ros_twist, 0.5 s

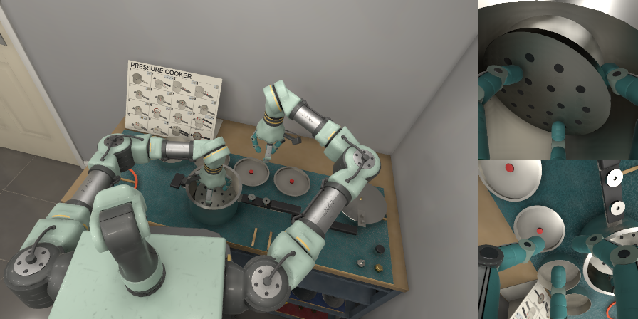R 518 -261 236, 0 1 -100, -47 88 0, 36, tips 0 -26 146, 23 13 147, -22 13 146. L 448 -81 83, 4 5 -100, 58 81 6, 91, tips 0 57 146, 44 -25 147, -46 -26 147. Base. Camera -146 -132 976, 65 -4 -76, 2 -100 7

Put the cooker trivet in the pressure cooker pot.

right_twist: {linear: {x: 0.000, y: 0.001, z: 0.000}, angular: {x: 0.00, y: 0.00, z: 0.00}}
right_gripper: {position: 0.036}
right_thumb: {thumb_x: 0.000, thumb_y: 0.000, thumb_z: 0.000}
right_index: {index_x: 0.000, index_y: 0.000, index_z: 0.000}
right_middle: {middle_x: 0.000, middle_y: 0.000, middle_z: 0.000}
left_twist: {linear: {x: 0.000, y: 0.000, z: 0.000}, angular: {x: 0.00, y: 0.00, z: 0.00}}
left_gripper: {position: 0.042}
left_thumb: {thumb_x: 0.000, thumb_y: -0.032, thumb_z: -0.003}
left_index: {index_x: -0.030, index_y: 0.017, index_z: -0.005}
left_middle: {middle_x: 0.030, middle_y: 0.017, middle_z: -0.005}
cmd_vel: {linear: {x: 0.000, y: 0.000}, angular: {z: 0.000}}
